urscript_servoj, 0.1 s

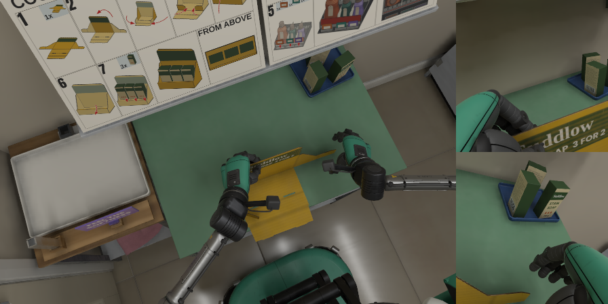R joints 70 65 -86 128 30 -81 111, 455 -220 80, 13 15 -98, 79 -61 1, 81, tips 15 -1 124, 21 95 126, 4 95 126, -12 95 121, -28 96 107. L joints 51 45 -57 118 38 -51 68, 502 8 162, 8 -54 -84, -97 13 -18, 0, tips 17 -42 123, 22 -53 126, 4 -51 124, -13 -48 122, -28 -50 109. Torso joints 270. Base. Camera 327 168 1134, 24 -11 -97, -42 -91 0
servoj([1.2137, 1.1407, -1.4994, 2.2350, 0.5214, -1.4213, 1.9415]) # right
rq_move(41) # right
set_thumb([0.015, -0.001, 0.124]) # right
set_index([0.021, 0.095, 0.126]) # right
set_middle([0.004, 0.095, 0.126]) # right
set_ring([-0.012, 0.095, 0.121]) # right
set_little([-0.028, 0.096, 0.107]) # right
servoj([0.8939, 0.7870, -1.0002, 2.0617, 0.6614, -0.8897, 1.1879]) # left
rq_move(255) # left
set_thumb([0.017, -0.042, 0.123]) # left
set_index([0.022, -0.053, 0.126]) # left
set_middle([0.004, -0.051, 0.124]) # left
set_ring([-0.013, -0.048, 0.122]) # left
set_little([-0.028, -0.050, 0.109]) # left
set_torso([0.270])
set_base([0.000, 0.000, 0.0000])

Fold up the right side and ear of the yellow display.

servoj([1.1917, 1.1144, -1.5069, 2.2114, 0.5034, -1.4658, 1.9900]) # right
servoj([0.8862, 0.7839, -1.0079, 2.0529, 0.6562, -0.8911, 1.1894]) # left
set_thumb([0.019, -0.077, 0.103]) # left
set_index([0.019, -0.028, 0.113]) # left
set_middle([0.005, -0.043, 0.119]) # left
set_ring([-0.011, -0.042, 0.118]) # left
set_base([0.000, 0.000, -0.0001])
